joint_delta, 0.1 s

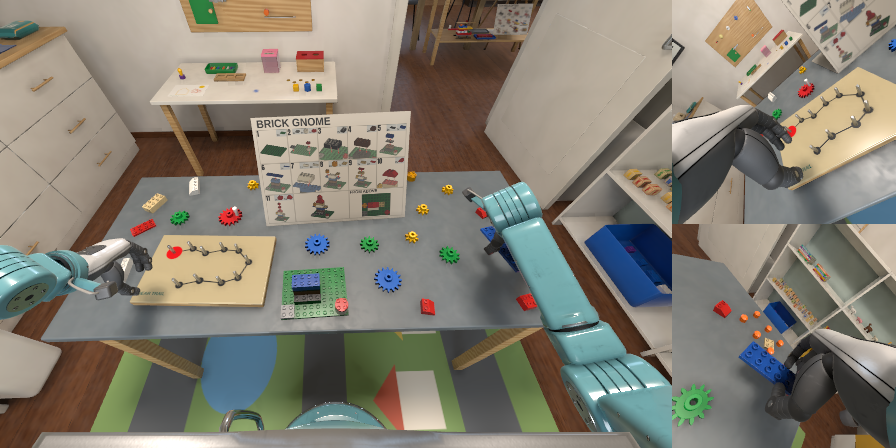R joints 25 25 -14 100 -10 -108 80, 475 -387 110, 0 -1 -100, 26 -97 1, 16, tips 17 25 106, 18 67 108, 7 44 63. L joints -20 62 10 127 36 -62 42, 388 400 143, 0 0 -100, -99 -14 1, 38, tips 15 -20 124, 24 -73 125, 6 -73 125. Torso joints 324. Base. Head 0 52. Camera 138 0 633, 62 0 -78, 0 -100 0

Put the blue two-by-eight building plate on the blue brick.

R486483451567499485467485t500504498i501494498m500500500 L500500500500500500500501t500500500i500500500m500500500 B500500500
